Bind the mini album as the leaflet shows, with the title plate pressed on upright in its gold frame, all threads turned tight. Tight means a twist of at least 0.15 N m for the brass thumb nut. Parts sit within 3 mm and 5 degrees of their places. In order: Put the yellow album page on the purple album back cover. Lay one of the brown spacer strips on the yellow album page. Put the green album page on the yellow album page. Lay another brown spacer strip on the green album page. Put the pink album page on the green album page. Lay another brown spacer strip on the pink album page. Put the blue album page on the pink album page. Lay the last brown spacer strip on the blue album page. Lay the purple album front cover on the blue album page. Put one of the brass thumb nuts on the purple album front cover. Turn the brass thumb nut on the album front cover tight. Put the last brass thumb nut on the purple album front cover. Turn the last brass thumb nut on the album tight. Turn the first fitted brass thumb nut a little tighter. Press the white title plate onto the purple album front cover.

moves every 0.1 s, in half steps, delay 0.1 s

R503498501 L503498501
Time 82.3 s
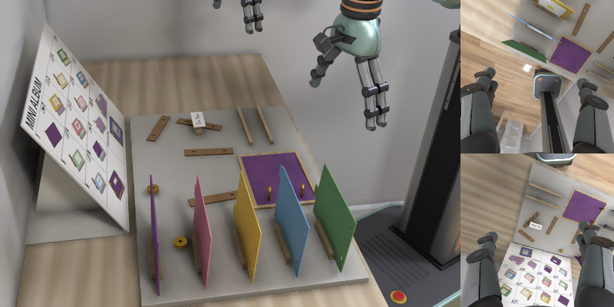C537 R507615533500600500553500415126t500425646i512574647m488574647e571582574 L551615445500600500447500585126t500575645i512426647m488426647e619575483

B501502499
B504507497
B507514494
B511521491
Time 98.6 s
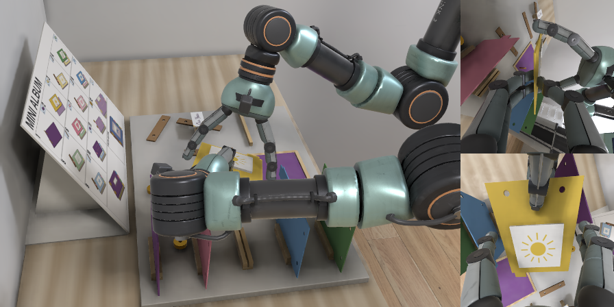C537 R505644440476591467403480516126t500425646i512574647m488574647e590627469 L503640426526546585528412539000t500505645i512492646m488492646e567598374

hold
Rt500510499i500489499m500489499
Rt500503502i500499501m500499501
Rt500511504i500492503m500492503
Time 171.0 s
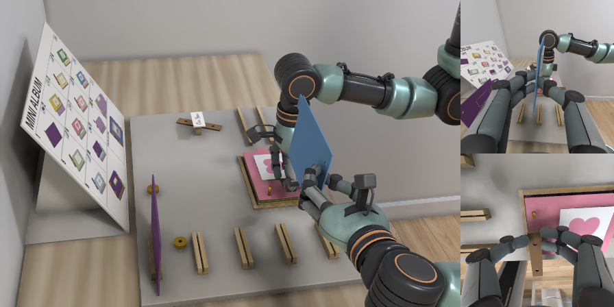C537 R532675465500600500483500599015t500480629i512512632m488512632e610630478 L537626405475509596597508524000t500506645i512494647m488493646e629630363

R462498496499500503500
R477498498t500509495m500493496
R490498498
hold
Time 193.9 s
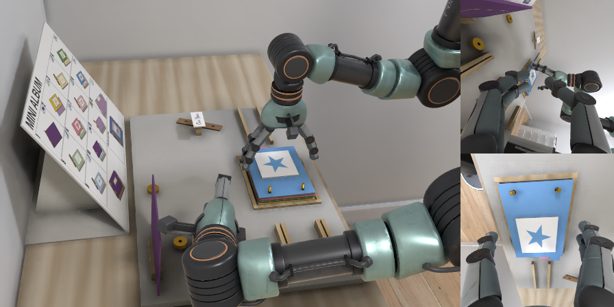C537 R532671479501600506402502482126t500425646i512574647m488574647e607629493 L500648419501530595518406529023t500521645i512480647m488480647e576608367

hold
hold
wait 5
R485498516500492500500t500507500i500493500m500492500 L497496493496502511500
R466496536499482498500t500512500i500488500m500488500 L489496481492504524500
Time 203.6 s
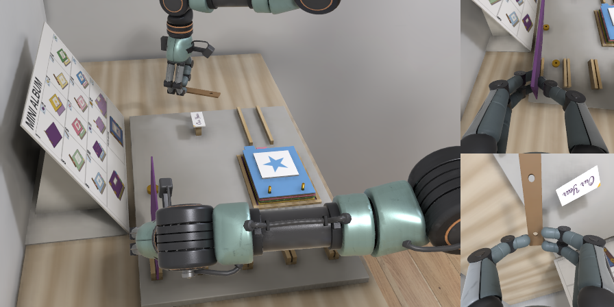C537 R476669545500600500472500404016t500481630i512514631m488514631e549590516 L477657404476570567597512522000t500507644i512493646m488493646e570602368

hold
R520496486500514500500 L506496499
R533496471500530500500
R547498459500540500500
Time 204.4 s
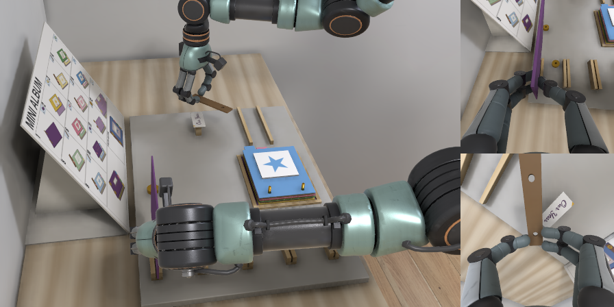C537 R488669533500600500437500422016t500481630i512514631m488514631e567606522 L477657404476570567597512522000t500507644i512493646m488493646e570603368

R573496431497576499500
R576496428497582499500
R575494430497584499500
R574496433496584497500
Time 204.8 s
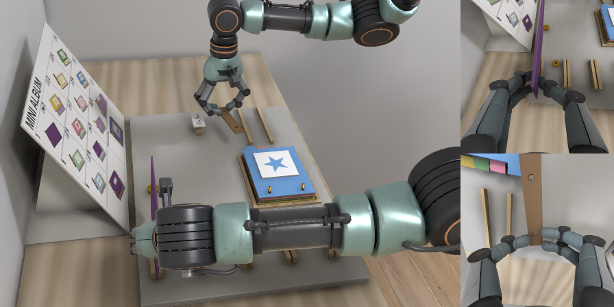C537 R504669518500600499405500468016t500481630i512514631m488514631e583612526 L477657404476570567597512522000t500507644i512493646m488493646e570603368

R573498431496586497500
R571500432499586498500
R572502429499590498500
R572504429499590498500
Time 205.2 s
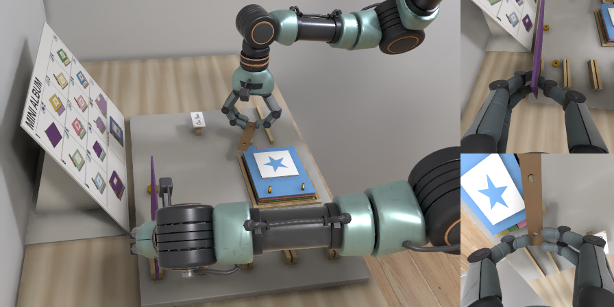C537 R519669504500600498405500531016t500481630i512514631m488514631e596616525 L477657404476570567597512522000t500507644i512493646m488493646e570602368

R572508428501590497500
R570512424501590497500
R569516418502590499500
R559516416502570499500
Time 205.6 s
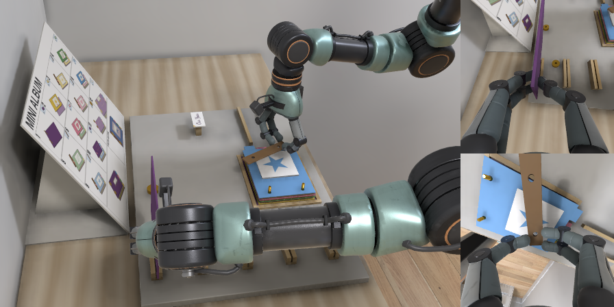C537 R533671490500600499439501579016t500481630i512514631m488514631e610624512 L477657404476570567597512522000t500507644i512493646m488493646e570602368

R545516418502548499500
R528512429502524499500
R518508445500508500500
R508502471
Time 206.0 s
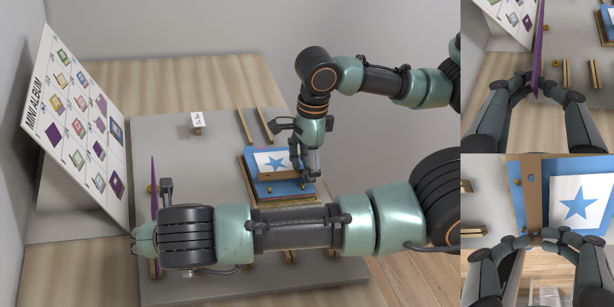C537 R544675470500600500483500598016t500481630i512514631m488514631e622629484 L477657403476570567597512522000t500507644i512493646m488493646e570602368

R503500492500500500500 L503498501
hold
hold
R502498499
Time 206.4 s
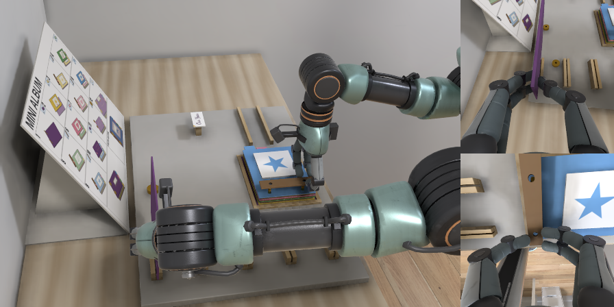C537 R545675466500600500483500599016t500481630i512514631m488514631e623629478 L477657404476570567597512522000t500507644i512493646m488493646e570602368

hold
hold
hold
hold
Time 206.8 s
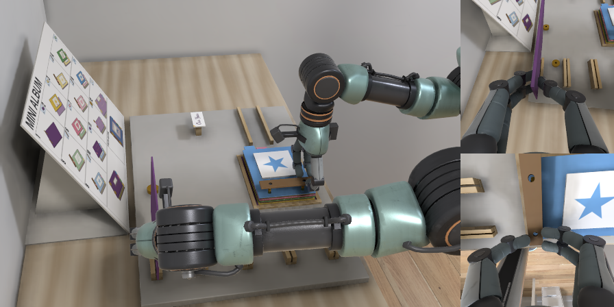C537 R545675466500600500483500599016t500481630i512514631m488514631e623629478 L477657403476570567597512522000t500507644i512493646m488493646e570602368

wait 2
R503502501498500501500
R502504504496500502500
R502504504
R503506501
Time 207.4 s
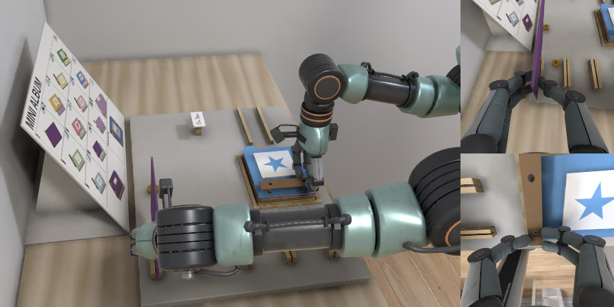C537 R545676467500600499483501599016t500481630i512514631m488514631e623629479 L477657403476570567597512522000t500507644i512493646m488493646e570602368

R502512499
R502514499
R502510499
R500504500
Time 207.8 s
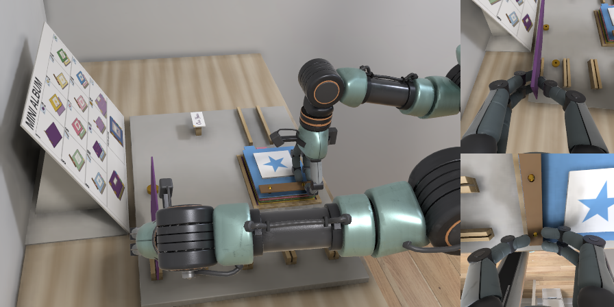C537 R545679467500600498483502599016t500481630i512514631m488514631e624629480 L477657403476570567597512522000t500507644i512493646m488493646e570602368

R502500499
R504500498
R504504500
R503506501
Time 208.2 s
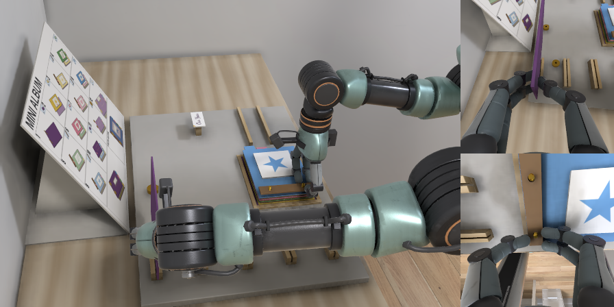C537 R545679466500600498483502599016t500481630i512514631m488514631e624629480 L477657403476570567597512522000t500507644i512493646m488493646e570602368

hold
hold
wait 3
R501500502
hold
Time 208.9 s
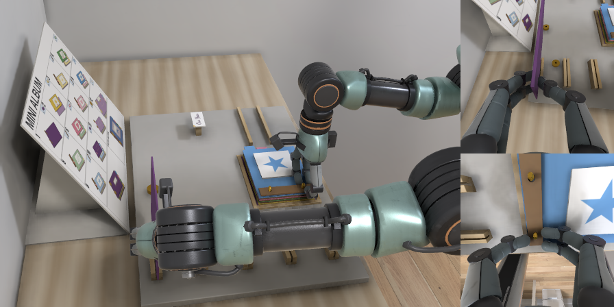C537 R545680466500600498483502599016t500481630i512514631m488514631e624629480 L477657403476570567597512522000t500507644i512493646m488493646e570602368

hold
hold
Rt500504498i500497499m500497499 L512496506505496493500
R501496502t500500501i500499500m500499500 L521496512511492481500
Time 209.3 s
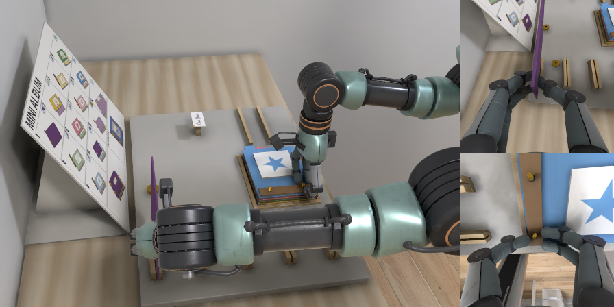C537 R545680467500600498483502599016t500481630i512514631m488514631e624629480 L477657404476570567597511523000t500507644i512493646m488493646e570602368

R501486502t500498500i500502500m500502500 L534498519517488467500
R502474499t500497500i500503500m500503500 L545496525521484456500
R502464499t500496499i500505500m500505500 L551496527523482451500
R499458498498496501500t500490499i500512500m500512500 L548496526520482450500
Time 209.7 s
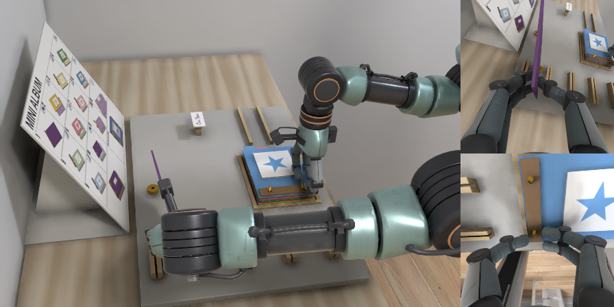C537 R545677467500600498483502599019t500479630i512515631m488515631e623629480 L485657408487566574593481532000t500507644i512493646m488493646e571604368

R492454493496482502500t500486502i500519504m500519504 L547496524518482449500
R483452488495468504500t500484510i500525515m500525515 L546498527517484447500
R473452482494452505500t500474515i500527515m500527515 L546498527516486446500
R467458478493442508500t500475512i500524510m500524510 L545496525514486447500
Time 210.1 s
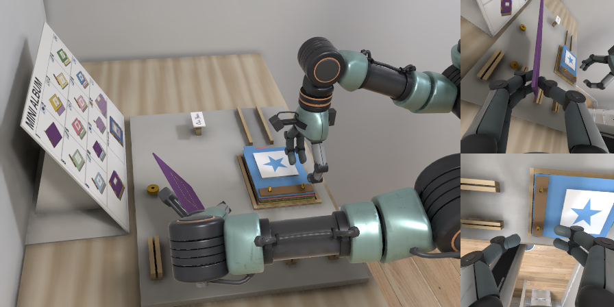C537 R542667465498600495466504594057t500463636i512538640m488538640e620629480 L496656414502558582573443539000t500507644i512493646m488493646e573605369

R464464477492438511500t500473506i500525503m500525503 L548498526513488445500
R464466477490438512500t500477502i500524501m500524501 L549498527511490444500
R464470475493440512500i500518500m500518500 L549496527506492444500
R463472474494440514500 L549496527505492446500
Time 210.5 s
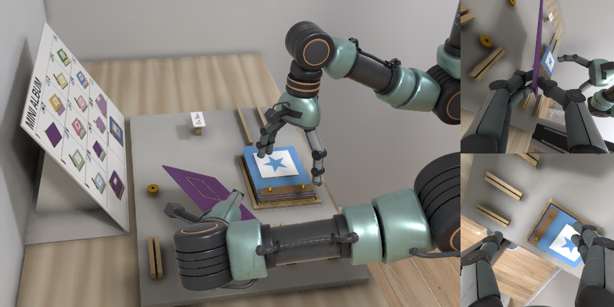C537 R534659460494599487427505568122t500430646i512569647m488569647e612630479 L506656420516547587539416538000t500507644i512493646m488493646e573605370

R462472472494438514500t500497500 L540496523503494456500
R460474473494438516500t500498500 L527496514502496472500
R459476471494438516500 L514498506502500486500
R458478469496438515500 L507498501500500496500
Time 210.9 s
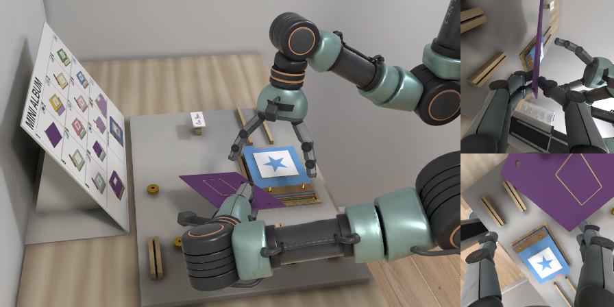C537 R524654454491597479404497527126t500425646i512574647m488574647e602630478 L513656424525539588512408538000t500507644i512493646m488493646e574606372

R456480468497438517500 L502496499
R457480465495440518500
R457480465497440517500
R460482468497444517500
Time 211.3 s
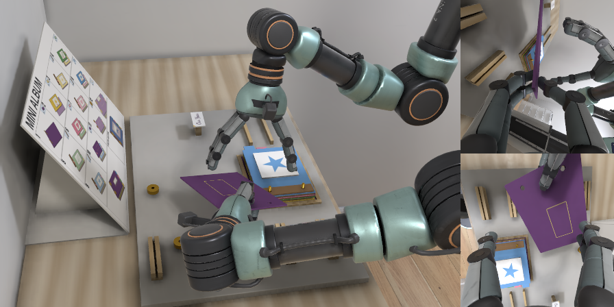C537 R514650446491596472403485482126t500425646i512574647m488574647e592628475 L513656424525539588511408538000t500507644i512493646m488493646e574606372

R471484476497458512500
R482488486498474510500
R495492494498488505500
hold
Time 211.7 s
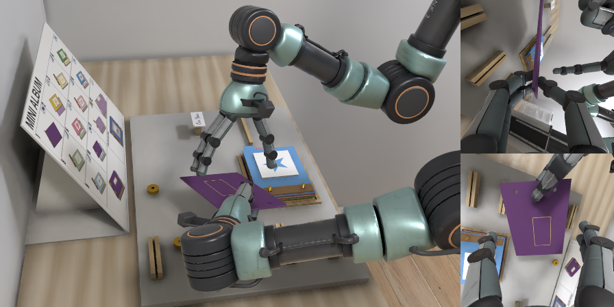C537 R508647442491594468413477456126t500425646i512574647m488574647e585626472 L513656424525539588511408538000t500507644i512493646m488493646e574606372

hold
hold
hold
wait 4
R502516495
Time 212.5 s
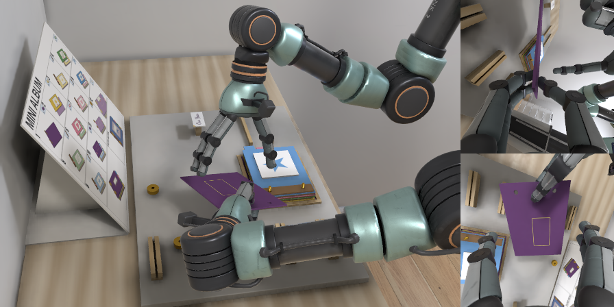C537 R508647442491594468414476456126t500425646i512574647m488574647e585626472 L513656424525539588511408538000t500507644i512493646m488493646e574606372

R501532488499502498500
R499540485
R499542485
R499534489
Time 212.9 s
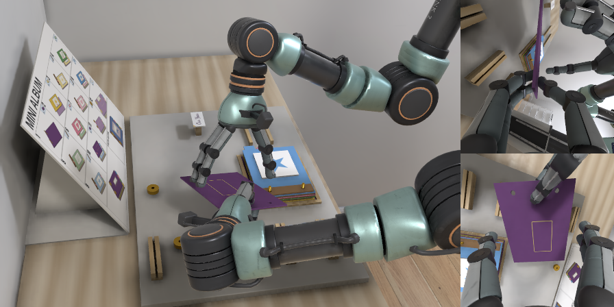C537 R508651440491594468413477456126t500425646i512574647m488574647e586626471 L513656424525539588511408538000t500507644i512493646m488493646e574606372

R500522491
R502510495
hold
hold
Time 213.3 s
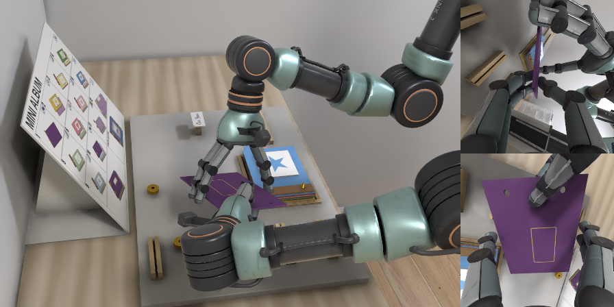C537 R507659438492594468413477456126t500425646i512574647m488574647e588626470 L513656424525539588511408538000t500507644i512493646m488493646e574606372

Rt500505500i500496500m500496500
Rt500512500i500488500m500488500
Rm500488500
Rt500506500i500498500m500499500
Rt500508504i500495503m500496503
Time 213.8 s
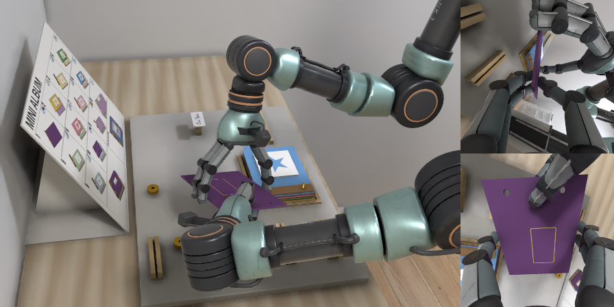C537 R507659438491594468413477456121t500430645i512568646m488568646e588626470 L513656424526539588511408538000t500507644i512493646m488493646e574606372

Rt500518506i500487505m500487505
Rt500524505i500480505m500479505
Rm500480504
Rt500525503i500479503m500479503
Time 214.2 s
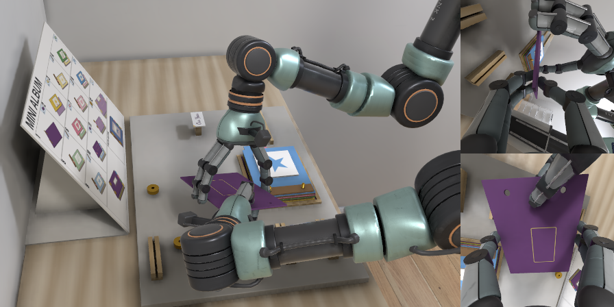C537 R507658438491594468413477456120t500432647i512568647m488568647e588626470 L513656424525539588511408538000t500507644i512493646m488493646e574606372

hold
hold
Rt500526504 Lt500485492i500513494m500512495
Lt500495497i500505498m500504498
Lt500501500i500499500m500499500
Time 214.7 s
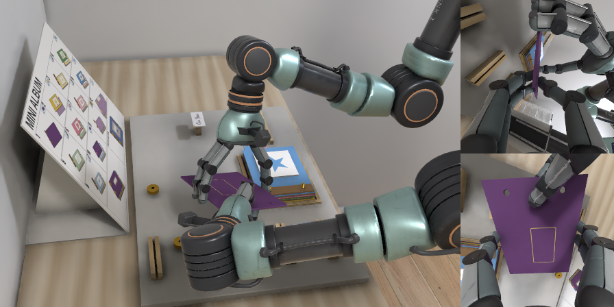C537 R507659438491594468413477457119t500431646i512567647m488567647e588626470 L513656424525539588511408538000t500507644i512493646m488493646e574606372

Lt500502500i500498500m500498500
Lt500503500i500497500m500497500
Lt500504500i500496500m500496500
Lt500511500i500490500m500490500
hold
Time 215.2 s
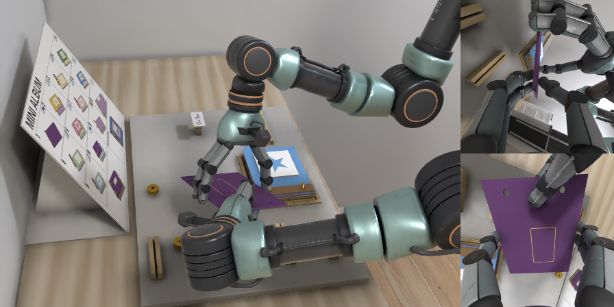C537 R507659438491594468413477456119t500431646i512567647m488567647e588626470 L513656424525539588511408538004t500511645i512489646m488490646e574606372

hold
hold
R502500504 L503496496
R507506519 L499490480
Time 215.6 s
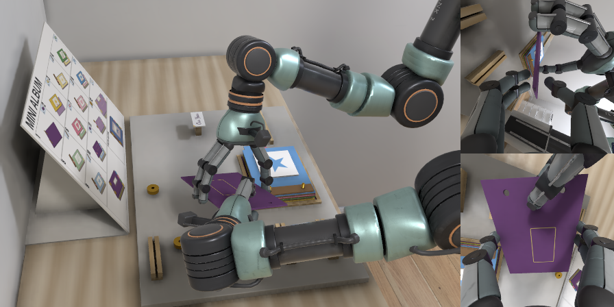C537 R507659438491594468413477456119t500431646i512567647m488567647e588626470 L513656424525539588511408538022t500520645i512481646m488481646e574606372

R516514541502500499500 L492480461
R531518569507506497500 L487472442
R545516589512514492500 L484466430501500502500
R557510599519520489500 L490464434503500512500
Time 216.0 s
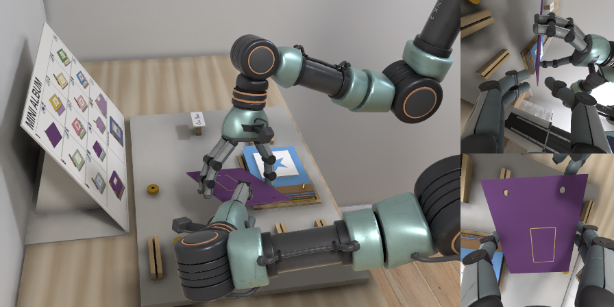C537 R511662447492595470412479458119t500431646i512567647m488567647e591628478 L511652416525539588511408538023t500521645i512480646m488481646e572605368

R563504598523524489500 L498464445508498525500
R564504591526524490500 L509470460513496540500
R562508581526524490500 L518472473514494551500
R551520569522522491500 L524472480513492558500
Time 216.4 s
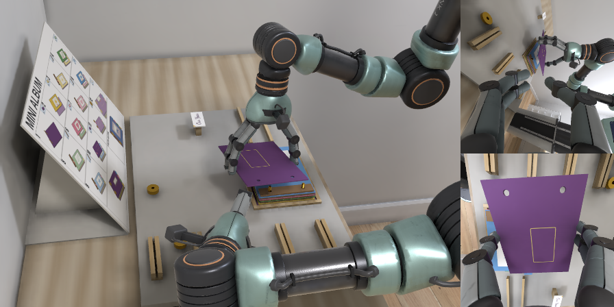C537 R524664468496599486405492471119t500431646i512567647m488567647e600629493 L509645404517538591527410533023t500521645i512480646m488481646e578610361

R538534551517516494500 L525472483512492565500
R522540527510508497500 L524474486508490567500
R509540509 L525472488504490567500
R503526501 L530472488501490566500
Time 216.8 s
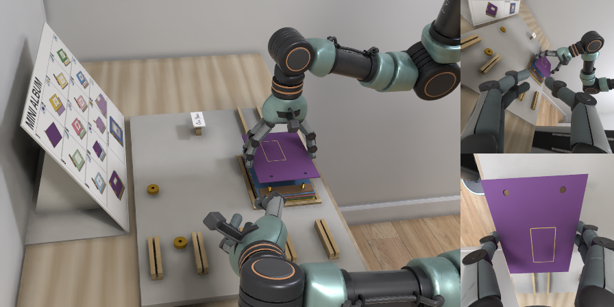C537 R532670480500600499402500482119t500431646i512567647m488567647e608628500 L513639400493534594564429530023t500521645i512480646m488481646e595622360

L531472490499488567500
L531470487495486567500
L531468487489486565500
L525472488489486554500
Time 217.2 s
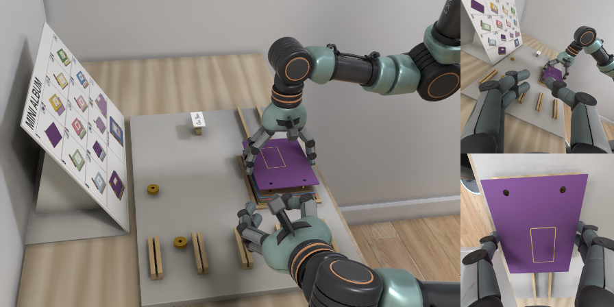C537 R532674480500600500402500482119t500431646i512567647m488567647e609628499 L519633398470526592587469538023t500521645i512480646m488481646e614628358

L518480491492490539500
Ri500481504m500481504 L509488496497494521500
L503496496499498507500
hold
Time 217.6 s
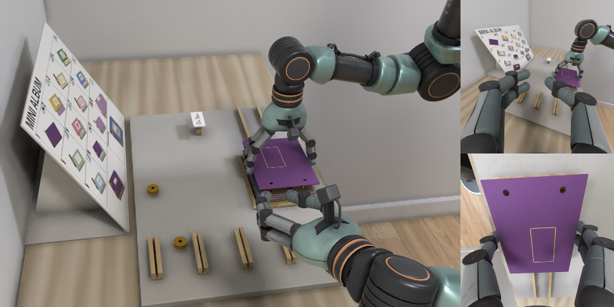C537 R532674480500600500402500482119t500431646i512567647m488567647e609628499 L522629396455520587589500546023t500521645i512480646m488481646e626629357

hold
hold
hold
hold
hold
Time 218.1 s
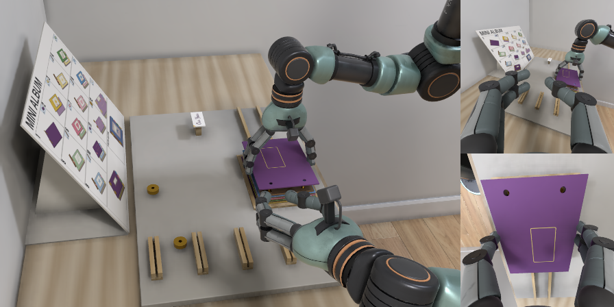C537 R532674480500600500402500482119t500431646i512568647m488568647e609628499 L522629395455520587589500546023t500521645i512480646m488481646e626629357

hold
L503498501
R500500500
R500504500503500501500
R500506500
R503504501
R503506501
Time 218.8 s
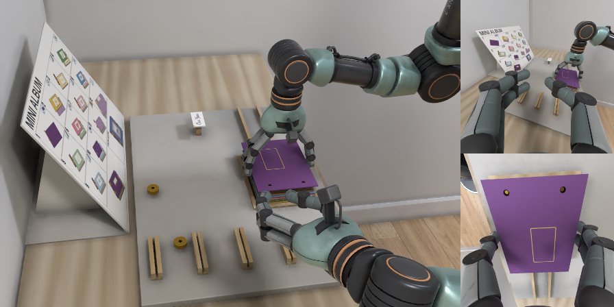C537 R532675480500600501402500482119t500431646i512568647m488568647e609628498 L522629395455520587589500546023t500521645i512480646m488481646e626629357

R502510499
R502512499
R502510499
R503506501
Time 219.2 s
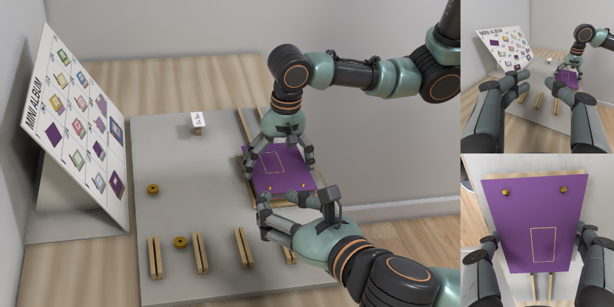C537 R532678480500600501402500482119t500431646i512568647m488568647e609629497 L522629395455520587589500546023t500521645i512480646m488481646e626629357

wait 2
Rt500520504i500485503m500486503
Rt500506501i500495501m500495501
Rt500499500i500501500m500501500
Rt500498500i500502500m500502500
Rt500497501i500503501m500503501
R502498499t500497501i500503501m500502501
Rt500498500
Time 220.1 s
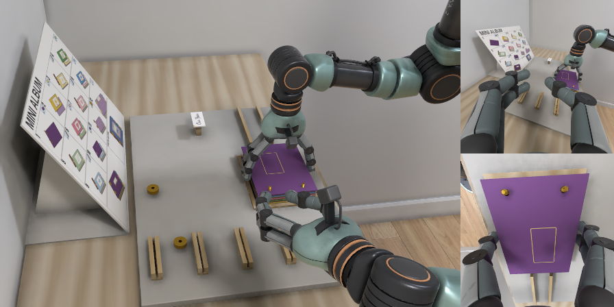C537 R532678480500600501402500482126t500428646i512571647m488571647e609629497 L522629395455520587589500546023t500521645i512480646m488481646e626629357

Rt500499500i500501500m500501500
R500494500t500499499
R500478500m500502499
R503462501i500501499
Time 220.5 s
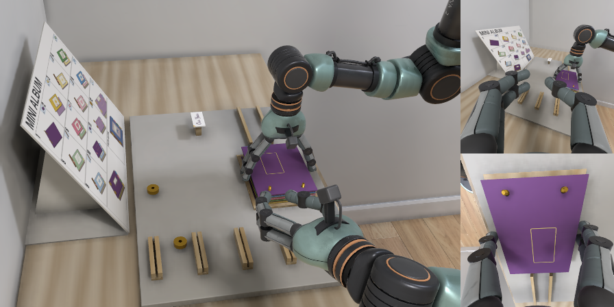C537 R532678480500600501402500482126t500426646i512573647m488572647e609629497 L522629395455520587589500546023t500521645i512480646m488481646e626629357

R503454501
R503456501
R503474501
R502490499
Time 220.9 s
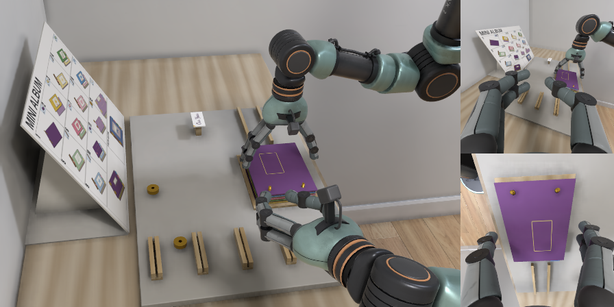C537 R532669480499600501402500482126t500425645i512574647m488574647e608628499 L522629395455520587589500546023t500521645i512480646m488481646e626629357

hold
hold
hold
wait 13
R478496495500488500500t500504500i500496500m500497500
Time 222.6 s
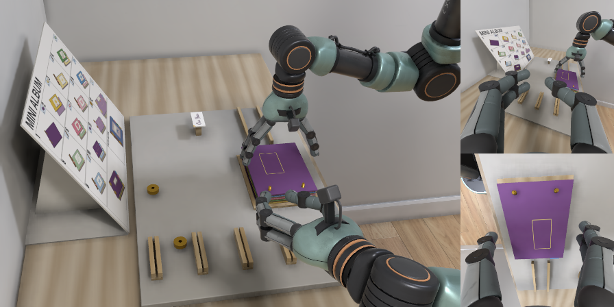C537 R532668480500600501402500482126t500425645i512574646m488574647e607628499 L522629395455520587589500546023t500521645i512480646m488481646e626629357

R449494491500470500500t500512500i500488500m500488500
R417494485500450500500t500512500i500488500
R392492479500436500500t500510500i500489500m500489500
R384488476500428500500t500507500i500489500m500489500
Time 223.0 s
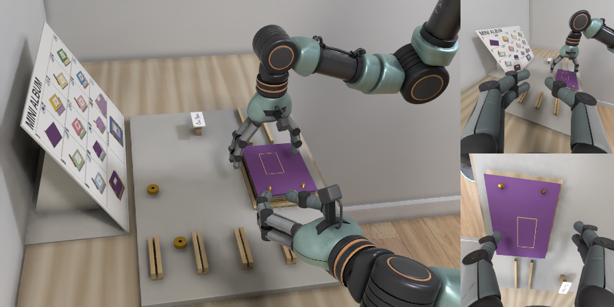C537 R521668478500600501408500461112t500435646i512564647m488564647e597628495 L522629395455520587589500546023t500521645i512480646m488481646e626629357

R380488476500422500500t500506500i500489500m500489500
R382488477500420500500t500505500i500489500m500489500
R385488478501422502500t500506500i500489500m500489500
R396490479499432503500t500507500i500488500m500489500
